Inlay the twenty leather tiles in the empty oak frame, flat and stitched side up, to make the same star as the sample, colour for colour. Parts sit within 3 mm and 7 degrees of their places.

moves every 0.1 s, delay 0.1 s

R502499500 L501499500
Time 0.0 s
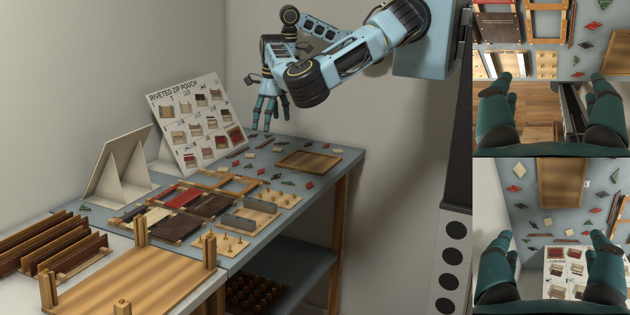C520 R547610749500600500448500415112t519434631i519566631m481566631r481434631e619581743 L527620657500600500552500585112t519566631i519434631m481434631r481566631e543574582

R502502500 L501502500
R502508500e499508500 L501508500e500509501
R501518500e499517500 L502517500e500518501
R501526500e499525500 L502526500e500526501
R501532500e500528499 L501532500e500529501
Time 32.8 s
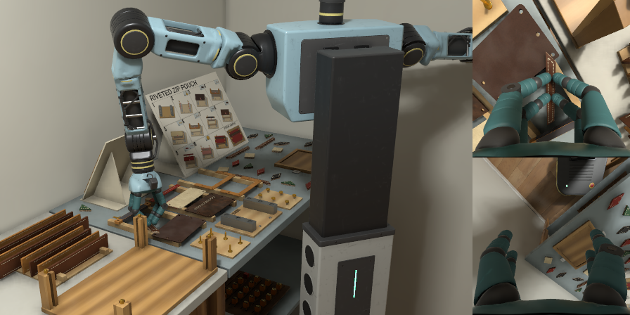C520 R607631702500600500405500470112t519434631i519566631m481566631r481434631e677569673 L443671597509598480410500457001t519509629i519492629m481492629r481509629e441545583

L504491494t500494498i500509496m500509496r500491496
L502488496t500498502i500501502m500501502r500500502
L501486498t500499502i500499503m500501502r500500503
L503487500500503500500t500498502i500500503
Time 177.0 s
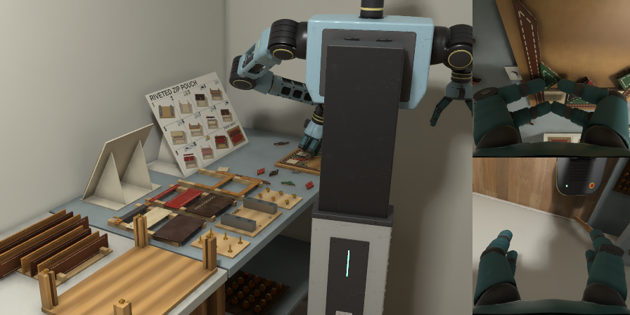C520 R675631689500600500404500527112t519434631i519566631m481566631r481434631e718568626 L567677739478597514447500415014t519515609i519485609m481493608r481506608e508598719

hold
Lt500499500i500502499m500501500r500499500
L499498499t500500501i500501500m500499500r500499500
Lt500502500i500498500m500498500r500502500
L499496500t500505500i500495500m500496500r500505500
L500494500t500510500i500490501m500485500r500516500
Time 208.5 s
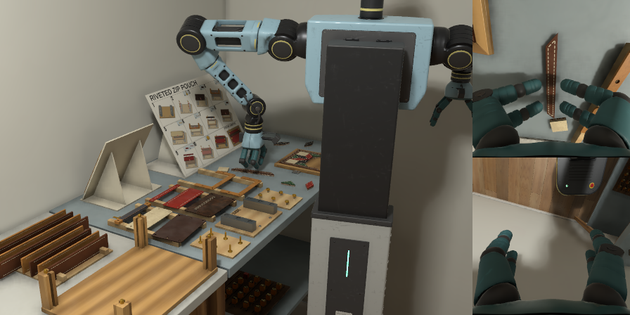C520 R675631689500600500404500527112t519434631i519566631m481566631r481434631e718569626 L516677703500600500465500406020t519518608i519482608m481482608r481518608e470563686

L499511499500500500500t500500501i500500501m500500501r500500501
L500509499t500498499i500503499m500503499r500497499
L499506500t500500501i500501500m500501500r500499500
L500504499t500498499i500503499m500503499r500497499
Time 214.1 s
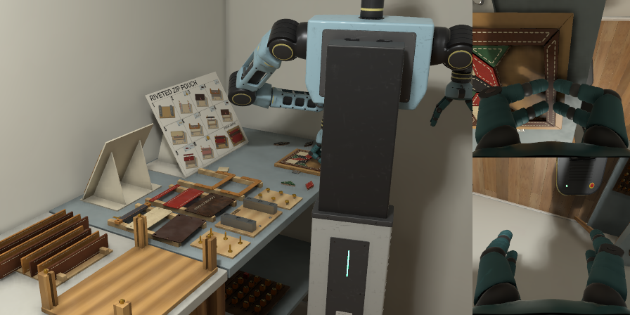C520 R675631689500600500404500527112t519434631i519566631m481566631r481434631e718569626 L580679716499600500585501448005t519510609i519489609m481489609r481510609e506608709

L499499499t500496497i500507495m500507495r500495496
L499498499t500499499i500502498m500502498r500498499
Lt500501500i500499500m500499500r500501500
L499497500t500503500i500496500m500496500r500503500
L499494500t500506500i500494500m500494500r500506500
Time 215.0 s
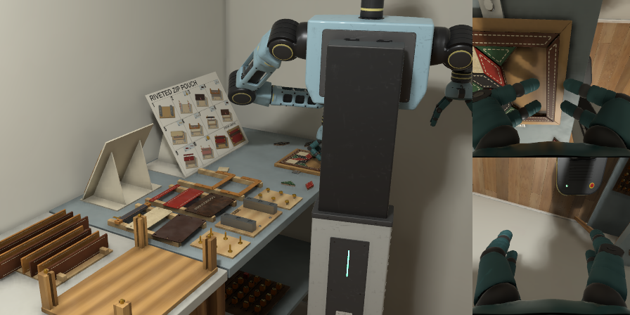C520 R675631689500600500404500527112t519434631i519566631m481566631r481434631e718569626 L581674718499600499588500453035t519526611i519474611m481475611r481525611e507608710

L521494544497471501500
L525497554496465501500
L528498558496462500500
L525499553497465500500
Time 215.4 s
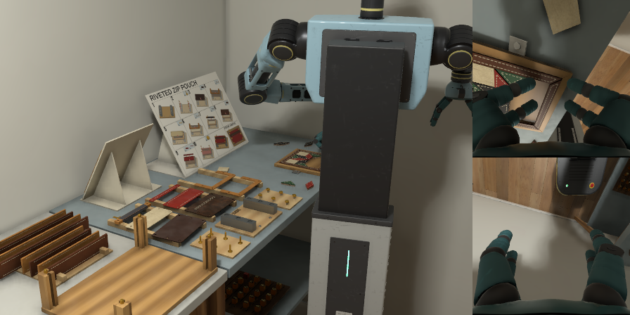C520 R675631689500600500404500527112t519434631i519566631m481566631r481434631e718569626 L590673735499600494599500488039t519528612i519472612m481473612r481527612e518609715

L521501543498471500500
L514503530499479500500
L508503518500487499500
L503502509500493499500
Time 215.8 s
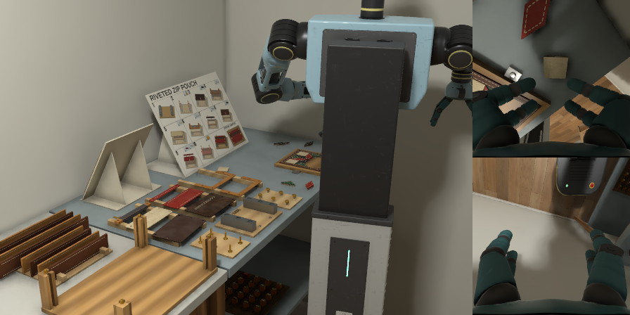C520 R675631689500600500404500527112t519434631i519566631m481566631r481434631e718569626 L596674747501600491599501516039t519528612i519472612m481472612r481527612e528609717

hold
hold
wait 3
L499500499
hold
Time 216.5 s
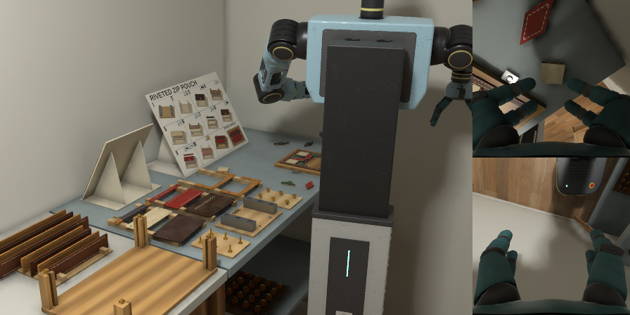C520 R675631689500600500404500527112t519434631i519566631m481566631r481434631e718569626 L596674748501600491598500518039t519528612i519472612m481472612r481527612e528609717

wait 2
L500503498500503500500
L500507498500506500500t500498499i500504499m500503499r500497499
L499511498500506500500t500498498i500502498m500502498r500499498
L499512498501505500500t500498499i500504499m500504499r500496499
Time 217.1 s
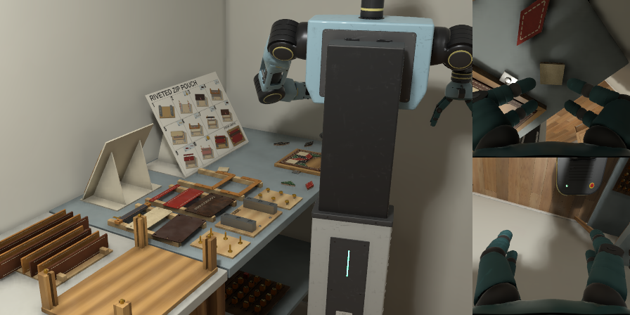C520 R675631689500600500404500527112t519434631i519566631m481566631r481434631e718569626 L596676747501600491599500514036t519526611i519474611m481474611r481526611e529609717

L499511498t500500499i500500499m500500499r500500499
L499509499
L499507499
hold
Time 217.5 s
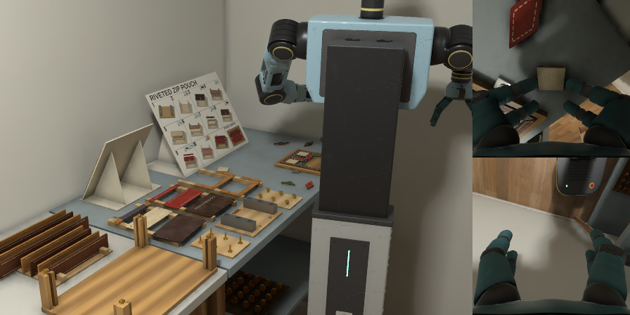C520 R675631689500600500404500527112t519434631i519566631m481566631r481434631e718569626 L596679747501600492599500511035t519526610i519475610m481474611r481526610e529610717

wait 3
Lt500496499i500503499m500503499r500496499
hold
Li500503499m500503499
Lt500495499i500506499m500503499r500494499
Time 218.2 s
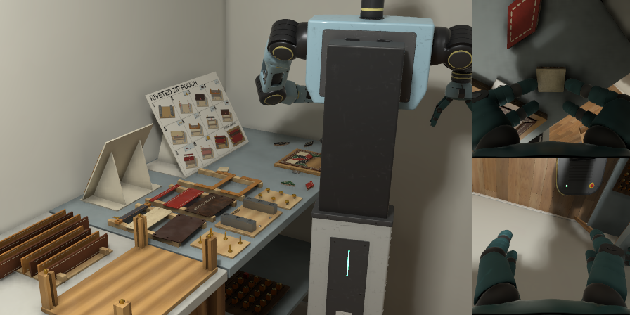C520 R675631689500600500404500527112t519434631i519566631m481566631r481434631e718569626 L596680747501600492599500511031t519523610i519476610m481476610r481524610e530610717

Lt500495500m500506500
Lt500497500i500503500r500495500
Lt500501500i500499500m500505500r500495500
Lm500505500r500495500
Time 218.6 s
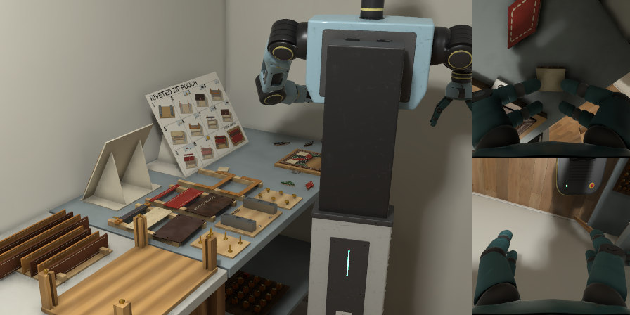C520 R675631689500600500404500527112t519434631i519566631m481566631r481434631e718569626 L596680747501600492599500511023t519519609i519480609m481481610r481518609e530610717

Lm500506500r500495500
Lr500495500
Lm500505499r500495500
Lm500505499r500495500
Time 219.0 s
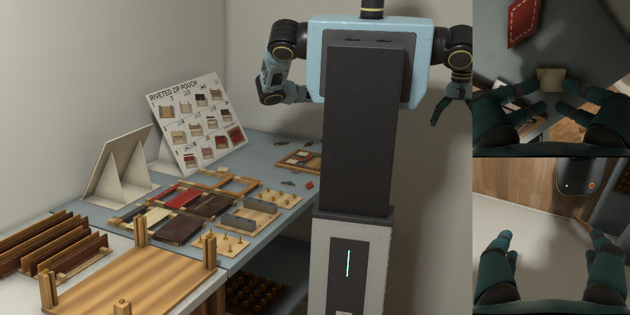C520 R675631689500600500404500527112t519434631i519566631m481566631r481434631e718569626 L596680747501600492599500511026t519521609i519479609m481487610r481512609e530610717

Lm500505500r500495500
Lm500505500r500495500
Lm500505500r500495500
Li500501500m500500499r500499500
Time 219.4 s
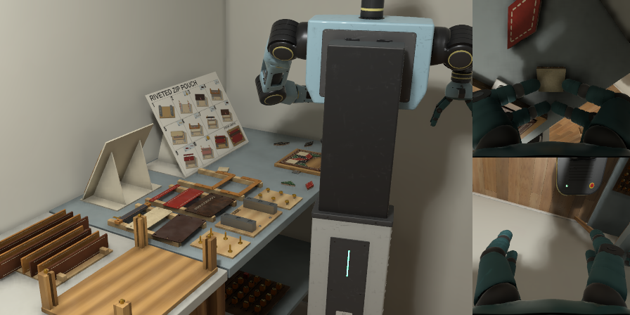C520 R675631689500600500404500527112t519434631i519566631m481566631r481434631e718569626 L596680747501600492599500511026t519521609i519479609m481492609r481507609e530610717

Lt500497499i500504499m500502498r500498498
Lt500495498i500507497m500505496r500496496
Li500507496m500506495r500494495
Lt500496498m500506496r500495496
L499498499i500507497
L499495499
L496489496499503500500
L491483490500508500500
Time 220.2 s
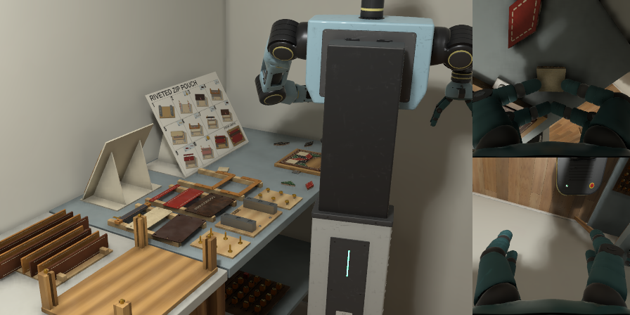C520 R675631689500600500404500527112t519434631i519566631m481566631r481434631e718569626 L596679747501600492599500510023t519519609i519480609m481494608r481505608e529610717

L484480481500515500500
L477480471500523500500
L470485463499529500500
L466491458499534500500
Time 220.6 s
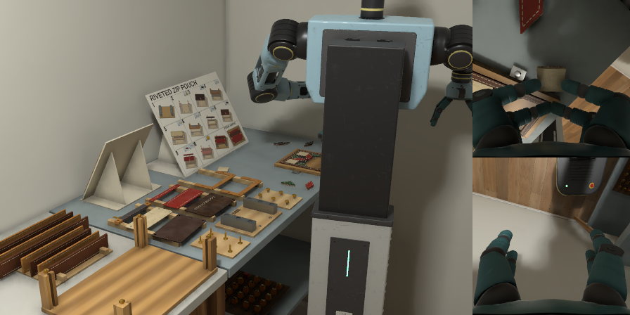C520 R675631689500600500404500527112t519434631i519566631m481566631r481434631e718569626 L591673741499600492600500492023t519519609i519480609m481494608r481505608e522608717

L466500458499533501500
L470508463499530501500
L477512471498523501500
L485510481499515500500
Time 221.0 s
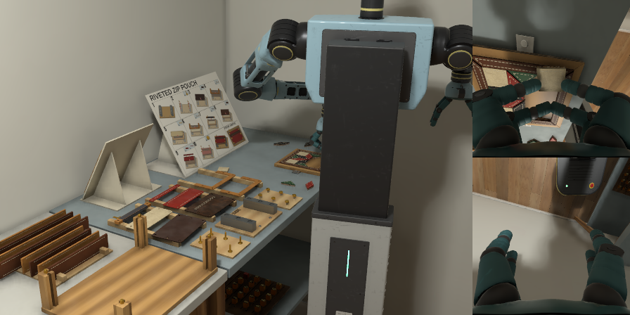C520 R675631689500600500404500527112t519434631i519566631m481566631r481434631e718569626 L580673728496600493590501457023t519519609i519480609m481494608r481505608e510606714

L492507489499508500500
L496503494
hold
hold
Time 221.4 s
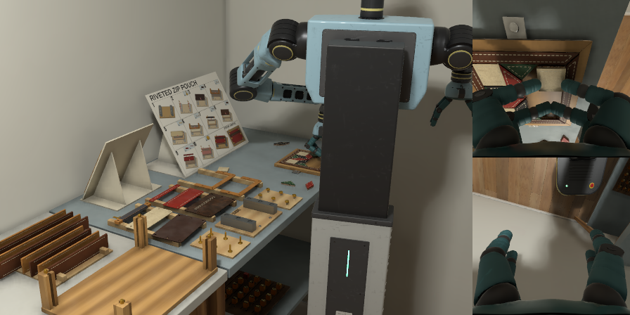C520 R675631689500600500404500527112t519434631i519566631m481566631r481434631e718569626 L578675724495600493585500448023t519519609i519480609m481494608r481505608e507605712

L499500499
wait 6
L499500499500501500500
L499501499
L499503500
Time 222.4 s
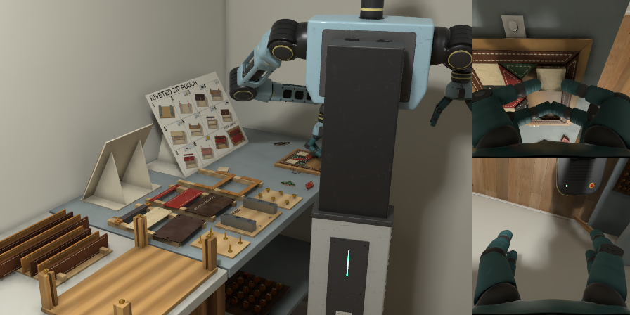C520 R675631689500600500404500527112t519434631i519566631m481566631r481434631e718569626 L577676724495600492585500448023t519519609i519480609m481494608r481505608e507605712

L500504500
L501505500
L502505500i500508495
L501504500
